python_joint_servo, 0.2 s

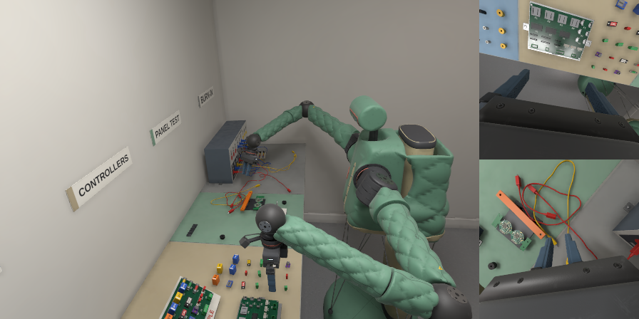R joints 113 59 -115 116 97 -55 3, 739 -237 134, 26 33 -91, 79 -62 0, 24. L joints 117 102 -92 116 -85 113 -165, 456 699 255, 0 0 -100, 0 -100 0, 110. Torso joints 572. Base. Camera 341 1438 987, 23 -89 -40, -97 -20 -10
right.servo_j([1.973, 1.024, -2.014, 2.031, 1.689, -0.954, 0.051])
right.gripper.move(0.024)
left.servo_j([2.033, 1.789, -1.612, 2.026, -1.478, 1.979, -2.882])
left.gripper.move(0.110)
torso.move(0.572)
base.move(0.000, 0.000, 0.000)

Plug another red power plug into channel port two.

right.servo_j([1.931, 0.943, -1.973, 2.012, 1.744, -0.948, -0.072])
left.servo_j([2.032, 1.791, -1.615, 2.028, -1.479, 1.974, -2.883])
torso.move(0.575)
